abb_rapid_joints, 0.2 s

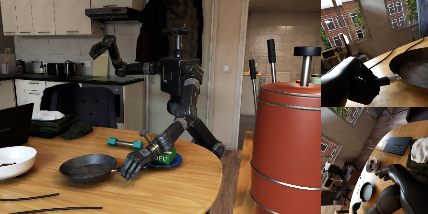R joints 83 41 -39 101 -95 69 -73, 517 -78 1312, 4 98 -20, 92 -12 -38, 96, tips 15 -12 123, 21 106 124, 4 106 125, -13 107 122, -28 104 102. L joints 37 37 16 34 79 -24 -43, 606 655 823, 62 -6 -79, -68 -55 -49, 0, tips 15 -40 122, 21 -50 125, 4 -45 122, -13 -47 122, -28 -52 109. Torso joints 305. Camera 889 1597 1306, -42 -88 -21, -91 42 1
T_ROB_R: MoveAbsJ [83.5,41.2,-39.4,100.8,-95.1,68.7,-73.1], vmax, fine, tool0;
T_ROB_R: g_MoveTo 96.0;
T_ROB_R: Set_thumb [14.9,-12.0,123.1];
T_ROB_R: Set_index [21.1,105.6,124.2];
T_ROB_R: Set_middle [3.9,106.3,125.3];
T_ROB_R: Set_ring [-12.5,106.7,121.6];
T_ROB_R: Set_little [-28.1,104.4,102.2];
T_ROB_L: MoveAbsJ [36.9,37.3,16.5,34.3,79.2,-23.5,-42.5], vmax, fine, tool0;
T_ROB_L: g_MoveTo 0.0;
T_ROB_L: Set_thumb [14.6,-39.9,122.0];
T_ROB_L: Set_index [20.6,-49.8,125.4];
T_ROB_L: Set_middle [4.3,-45.3,122.1];
T_ROB_L: Set_ring [-12.8,-47.2,121.6];
T_ROB_L: Set_little [-27.7,-52.3,108.7];
Set_torso [305.2];

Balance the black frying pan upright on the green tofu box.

T_ROB_R: MoveAbsJ [83.4,41.3,-39.3,101.0,-95.1,68.7,-73.1], vmax, fine, tool0;
T_ROB_L: MoveAbsJ [33.8,39.7,13.5,42.7,71.2,-24.5,-26.4], vmax, fine, tool0;
T_ROB_L: g_MoveTo 0.5;
T_ROB_L: Set_thumb [19.3,-69.0,107.6];
T_ROB_L: Set_index [18.8,-28.0,114.5];
T_ROB_L: Set_middle [5.0,-41.9,120.3];
T_ROB_L: Set_ring [-12.8,-47.7,121.6];
T_ROB_L: Set_little [-27.2,-52.3,108.4];
